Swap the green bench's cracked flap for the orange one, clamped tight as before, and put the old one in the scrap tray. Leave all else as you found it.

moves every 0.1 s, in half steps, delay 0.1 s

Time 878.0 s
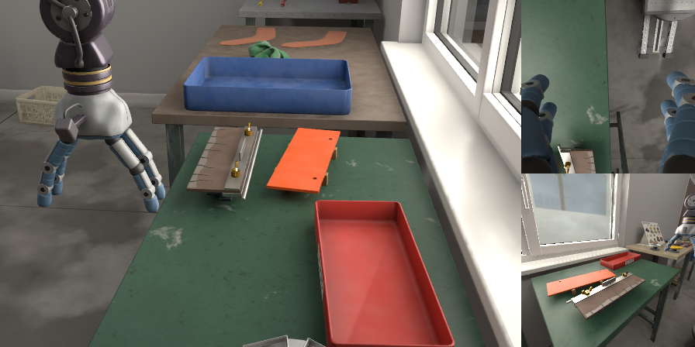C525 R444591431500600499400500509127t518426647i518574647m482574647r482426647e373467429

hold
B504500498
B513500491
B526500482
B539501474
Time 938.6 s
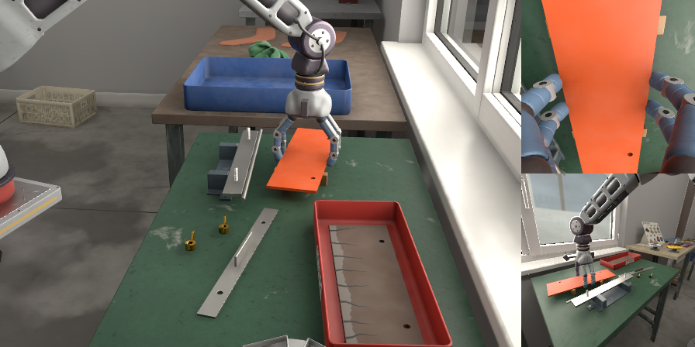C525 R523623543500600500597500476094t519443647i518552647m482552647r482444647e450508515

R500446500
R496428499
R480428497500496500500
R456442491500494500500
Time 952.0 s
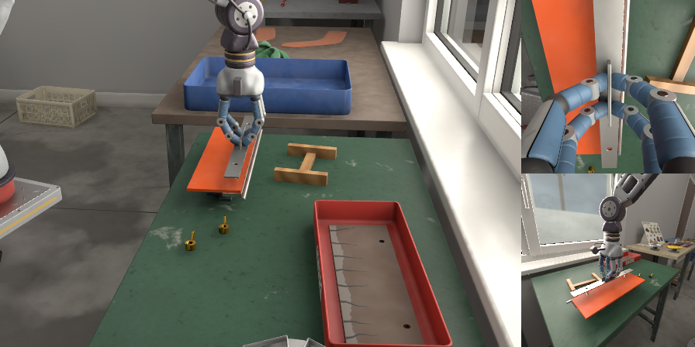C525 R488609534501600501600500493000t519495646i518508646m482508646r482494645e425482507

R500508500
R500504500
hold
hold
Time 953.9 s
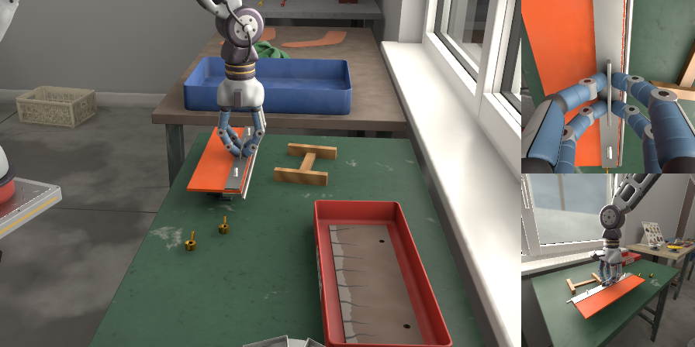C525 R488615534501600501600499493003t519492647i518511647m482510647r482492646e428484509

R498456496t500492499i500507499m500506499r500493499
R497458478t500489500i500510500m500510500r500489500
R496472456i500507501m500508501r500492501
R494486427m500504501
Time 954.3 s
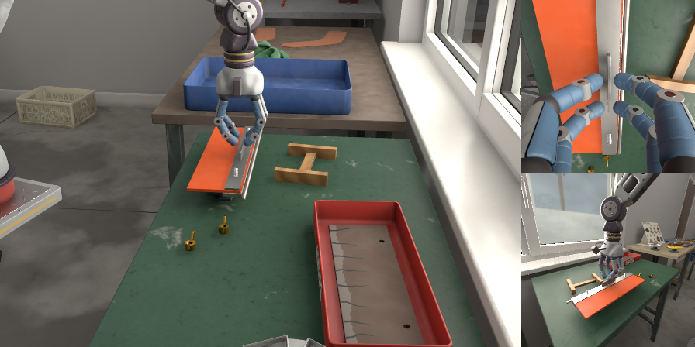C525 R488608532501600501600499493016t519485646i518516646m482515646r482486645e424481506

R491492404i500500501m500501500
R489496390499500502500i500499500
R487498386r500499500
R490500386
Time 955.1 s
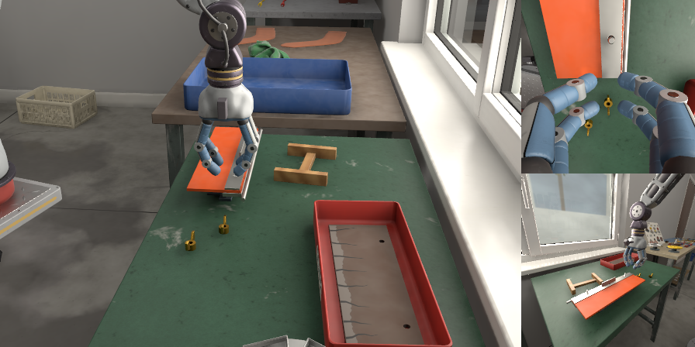C525 R483607490501600501600500492023t519481646i518519647m482519646r482481646e419475486

R494548439
R495552464
R498548483
R501530496
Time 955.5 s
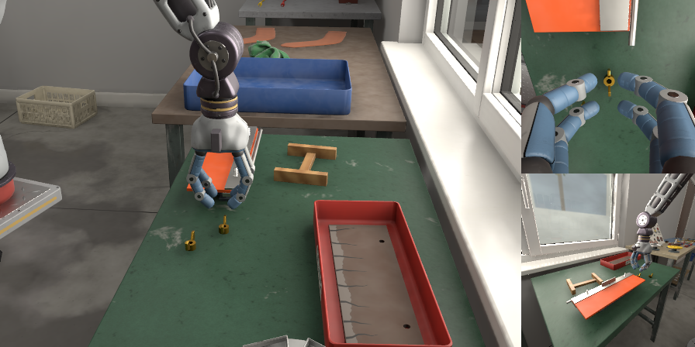C525 R482616476500600501600500493023t519481646i518519647m482519646r482481646e424478480

R501510498
R500500500
hold
R500502500
R500518500
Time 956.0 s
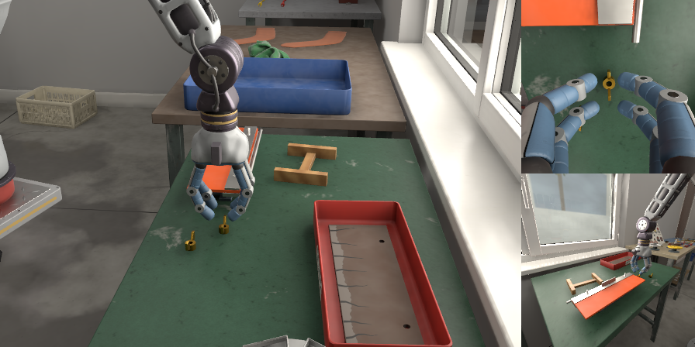C525 R482619475500600500600500493023t519481646i518519647m482519646r482481646e427480480

R500534500
R500536500
R500530500
R501516498
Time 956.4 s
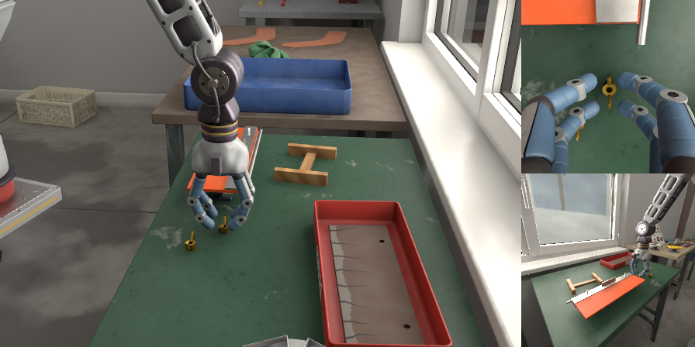C525 R482625475500600500600500493023t519481646i518519647m482519646r482481646e431483479

R500506500
hold
hold
Rt500501500i500497499m500499500r500501500
R501502498t500504500i500494499m500495500r500504500
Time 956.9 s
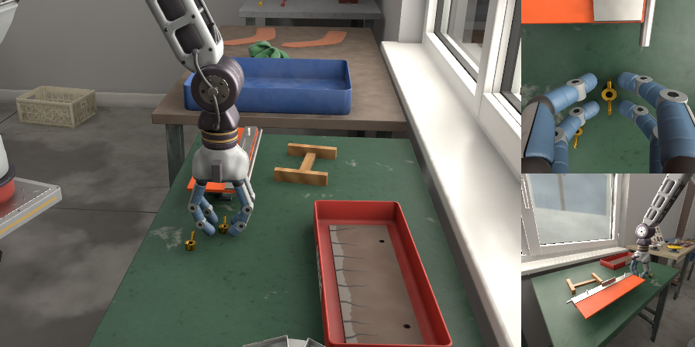C525 R482627475500600500600500493022t519481646i518519647m482519646r482481646e433484479

Ri500495500
Rt500504500i500496500m500495500r500505500
Rt500504500i500496500m500495500r500505500
Rt500504500i500495500m500495500r500505500
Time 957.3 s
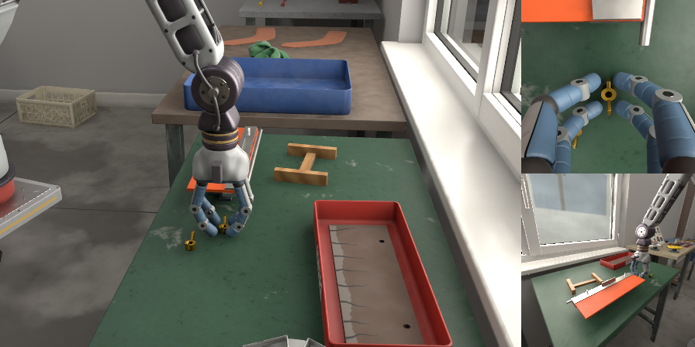C525 R482627475500600500600500493012t519485646i518513646m482514647r482486646e433484479

Rt500504500i500495500m500495500r500505500
Rt500504500i500495500m500495500r500505500
Rt500504500i500495500m500495500r500505500
Rt499500500i500499500m500499500r500501500
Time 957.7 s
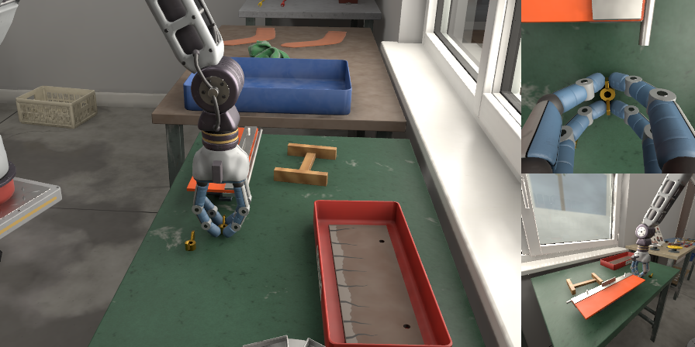C525 R482627475500600500600500493002t519490647i518508647m482509647r482491647e433484479

Rt500504498i500492496m500492496r500508496
Rt500510495i500485492m500485492r500515492
Rt500513494i500481490m500480490r500519490
R500496500t500513494
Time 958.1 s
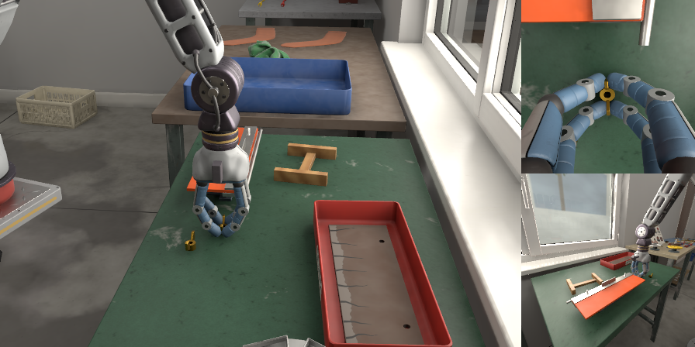C525 R482627475500600500600500493000t518491646i518506646m482507646r482492646e433484479

R500480500t500512494m500482490
R499460502
R499438504500494500500
R501426508500486500500
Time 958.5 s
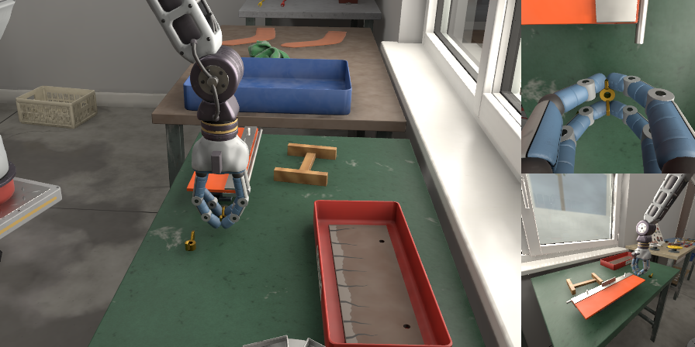C525 R482622475500600500600500493000t518492646i518506646m482507646r482492646e430482479

R502428520500482500500
R504438534500480500500
R506454551499480502500
R508470565499480502500
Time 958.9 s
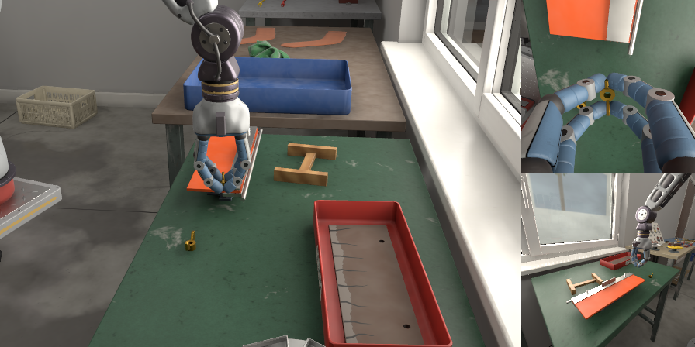C525 R483607481500600500600500507000t518492646i518506646m482507646r482492646e419475482

R510486579500478500500
R509496586500474500500
R511506584502474501500
R510514576502478501500
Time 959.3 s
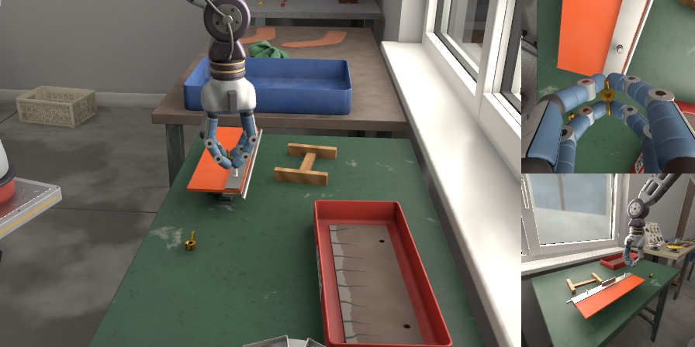C525 R485605497500600499597500524000t518492646i518506646m482507646r482492646e418475489

R506522551501484498500
R503524525501490498500
R501516508
hold
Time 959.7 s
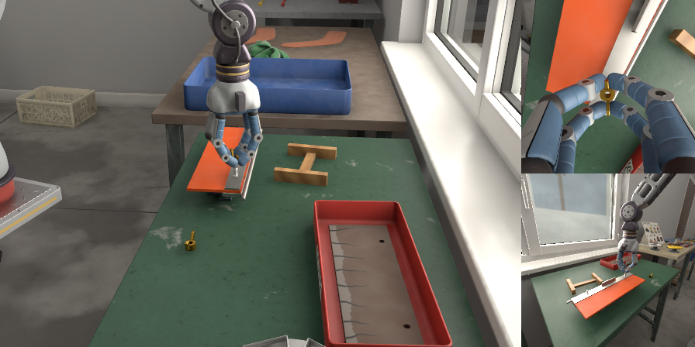C525 R486609506500600500594500534000t518492646i518506646m482507646r482492646e422477494

hold
hold
R503502500
R504506501
R502508501
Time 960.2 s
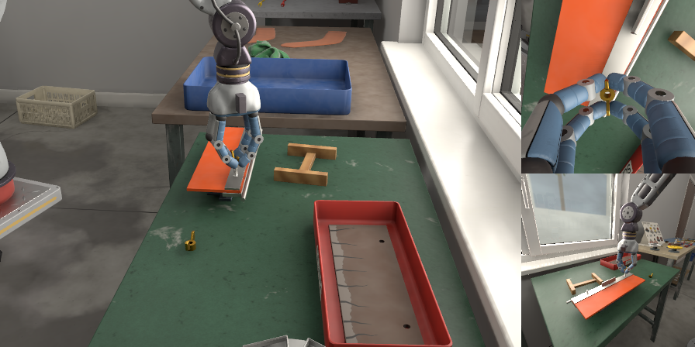C525 R486610507500600500594500534000t518492646i518506646m482507646r482492646e423478495

R500508500
R500508500
R500510500
R500506500500502500500
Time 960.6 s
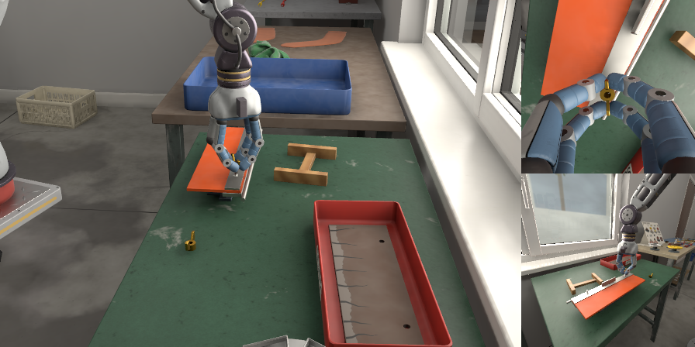C525 R486611507500600500594500534000t518492646i518506646m482507646r482492646e424479495

hold
hold
R500508500
R500514500500506500500
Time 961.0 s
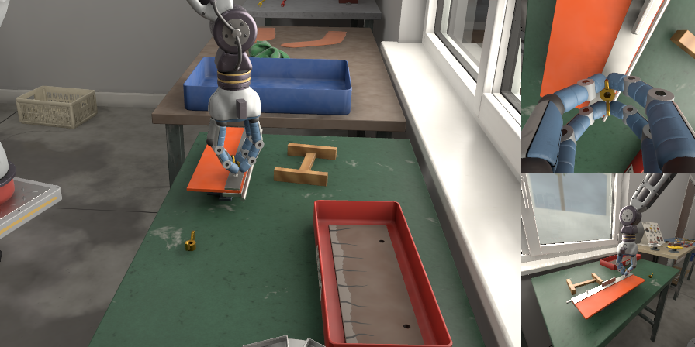C525 R487612507500600500594500533000t518492646i518506646m482507646r482492646e425479495

R500512500500544500500
R500504500500584500500m499483492
R500500500500604500500
R502500501500602500500
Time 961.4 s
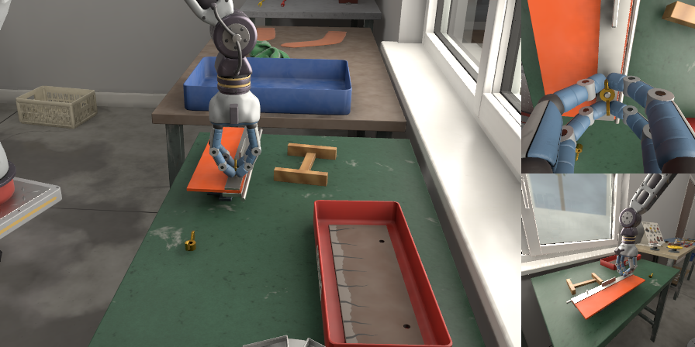C525 R486614507500600500600500493000t518491646i518506646m482507646r482492646e426480495

R502500501500566500500
hold
hold
hold
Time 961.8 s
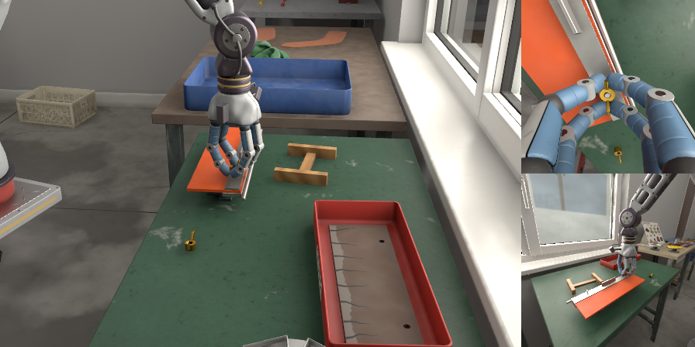C525 R486614507500600500589500455000t518491646i518506646m482507646r482492646e426480495

Rt500506497i500491496m500491496r500509496
R500498503t500499500i500499500m500499500r500501500
Ri500501500m500501500r500499500
hold
Rt500500499i500500499m500500499r500499499
R500496500t500499500i500501500m500501500
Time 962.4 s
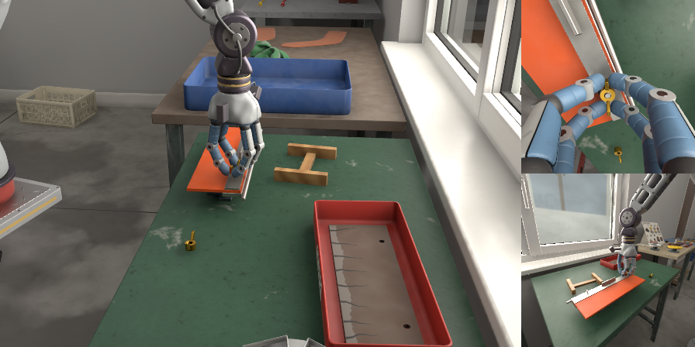C525 R486614507500600500590500455003t518490646i518508646m482509647r482491646e426480495

R500480500t500495500i500505500m500505500r500495500
R500462497t500491501i500511500m500510500r500491501
R494464485500498500500i500509500m500508500
R489476469500494500500t500497500
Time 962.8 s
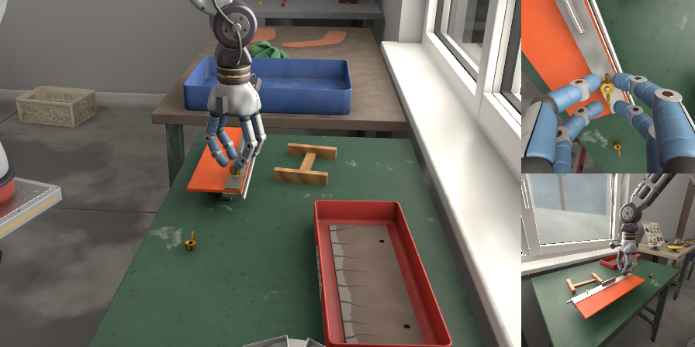C525 R486609506500600500590500456017t518483646i518515646m482516646r482485646e423478495

R480488444500490500500
R472494422500488500500
R469498410500486500500
R465500407500484500500
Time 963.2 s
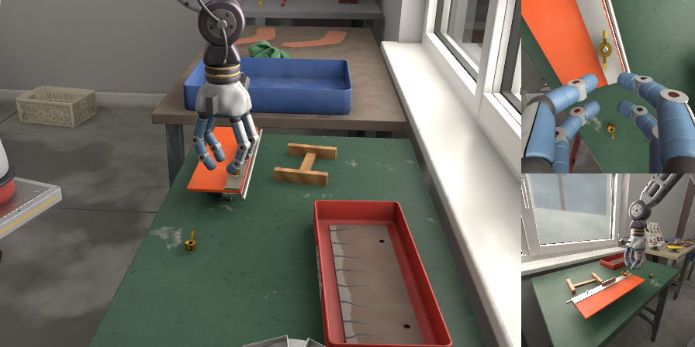C525 R481606493500600500593500463021t518482646i518518646m482519647r482481647e418475489

R467502406499484502500
R465504407499484502500
R469512413499486502500
R472522422498486499500
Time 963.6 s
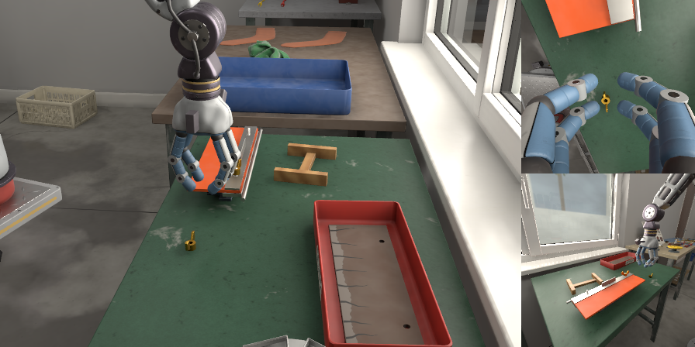C525 R474607474500600501597500474021t518482646i518518646m482519647r482481647e414473481

R480538441498488499500
R485548458497490500500t500499500
R491548475499490502500
R496540489500492500500
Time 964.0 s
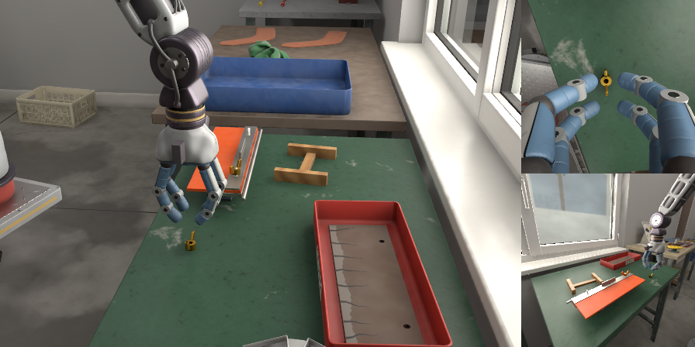C525 R470615462500600500598500482022t518481646i518519646m482519647r482481647e416474474

R498524496
hold
R500500500
hold
R500504500
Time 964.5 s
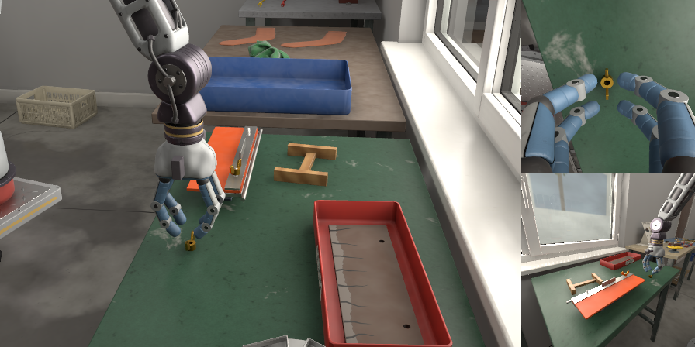C525 R469619461500600500599500485022t518481646i518519646m482519647r482481647e420477472

R499518502500502500500
R496534502500504500500
R498536503
R499530502
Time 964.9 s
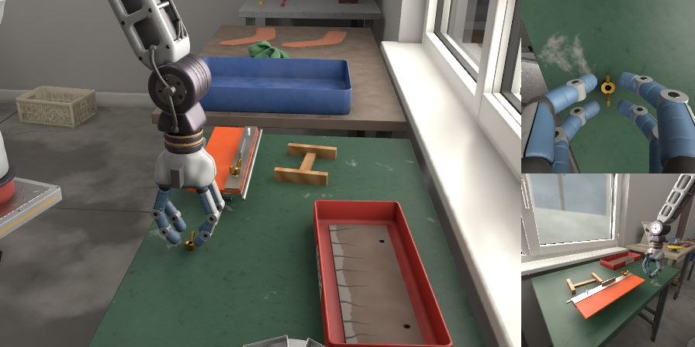C525 R469624462500600500599500483022t518481646i518519646m482519647r482481647e423478472

R500516500
hold
R500500500
hold
Rt500501500i500499500m500498500r500502500
R498502499t500504500i500496500m500495500r500506500
